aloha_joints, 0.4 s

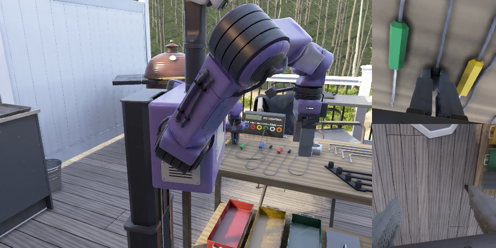R joints 151 33 61 119 -14 -94 96, 350 -80 299, 0 0 -100, 0 100 0, 94. L joints 87 141 71 114 -87 -75 78, 139 658 15, 4 21 -98, -98 18 -1, 12. Torso joints 769. Base. Camera 219 -807 563, -23 93 -29, 97 24 -1
[1.524, 2.465, 1.241, 1.991, -1.510, -1.301, 1.368, 0.12, 2.634, 0.570, 1.073, 2.082, -0.237, -1.637, 1.680, 1.00, 0.769, 0.000, 0.000, 0.000]

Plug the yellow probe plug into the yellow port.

[1.457, 2.433, 1.426, 1.962, -1.339, -1.428, 1.373, 0.00, 2.633, 0.567, 1.073, 2.079, -0.237, -1.637, 1.679, 1.00, 0.769, 0.000, 0.000, 0.000]
